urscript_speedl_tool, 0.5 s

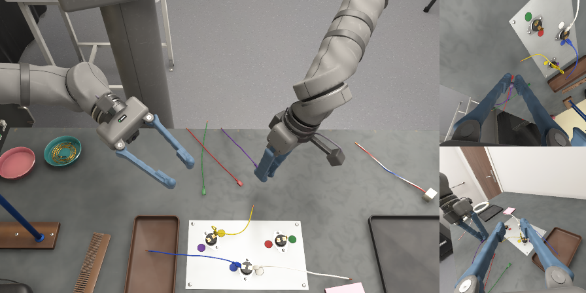R -76 617 371, 76 27 -59, -64 12 -76, 36. L 102 720 431, -30 95 -7, -72 -27 -65, 7. Camera 805, 0 82 57, 100 0 0

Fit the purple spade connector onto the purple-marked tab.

speedl(in_tool([-0.003, -0.027, 0.012, 0.00, 0.00, 0.00]), a=5) # right
rq_move(181) # right
speedl(in_tool([0.012, -0.005, -0.039, -0.37, -0.32, -0.49]), a=5) # left
rq_move(254) # left
